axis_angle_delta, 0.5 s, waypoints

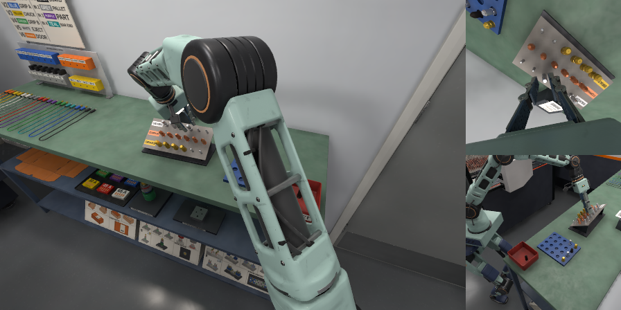R 684 192 131, 46 -22 -86, -36 84 -41, 27. Base. Camera 3 123 562, 74 -11 -66, -15 -99 0

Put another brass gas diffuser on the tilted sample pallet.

position: -4.1 -8.8 2.0; rotation: 0.48 0.81 -0.34 7.7
base: 0.0 0.0 0.0
